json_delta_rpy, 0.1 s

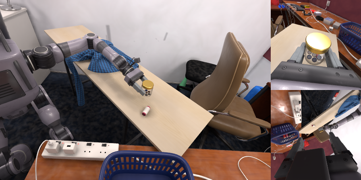R 381 6 1040, 7 80 -60, -90 31 31, 81. L 484 582 870, 93 15 -33, 15 -99 -1, 60. Camera 779 156 1333, -48 55 -68, 67 73 12

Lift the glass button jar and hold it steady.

{"right": {"position": {"x": -0.6, "y": 4.8, "z": -0.3}, "rotation": {"roll": -1.8, "pitch": 2.7, "yaw": -2.5}}, "left": {"position": {"x": -5.6, "y": -23.4, "z": 1.1}, "rotation": {"roll": -0.1, "pitch": -0.1, "yaw": -3.8}, "grip": 0.54}}
